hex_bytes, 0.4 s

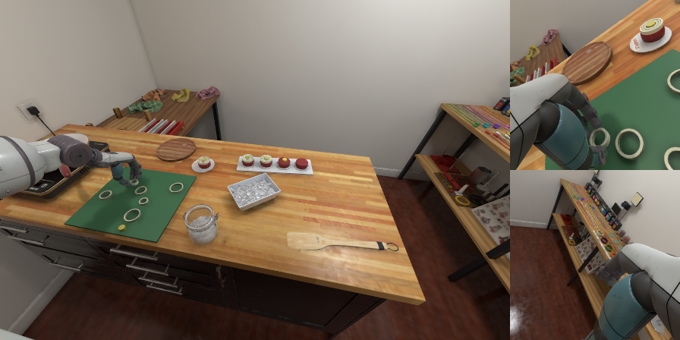R 644 217 146, 0 100 0, 85 0 53, 119, tips 21 -14 152, 30 130 154, 6 130 155. L -514 571 589, 0 100 -1, -20 -1 -98, 24, tips 21 -36 153, 30 -84 154, 6 -76 154. Base. Head 12 41. Camera 1525, 0 66 75, 100 0 0

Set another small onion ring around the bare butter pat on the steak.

800800800800800800000800800800800800800800800800B4A6816207BC830819D4F800800800800800800800800800800800800800800
